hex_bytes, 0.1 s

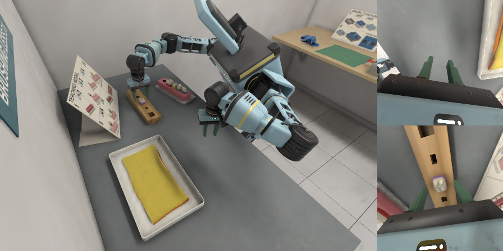R -243 676 916, 0 100 0, -83 0 -56, 65. L 117 618 592, -1 100 0, -99 -1 -11, 35. Base. Camera 751, 3 70 72, 100 -4 0

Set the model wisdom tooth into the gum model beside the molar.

7FA80486C800800800682800800800800800800AF8800800800
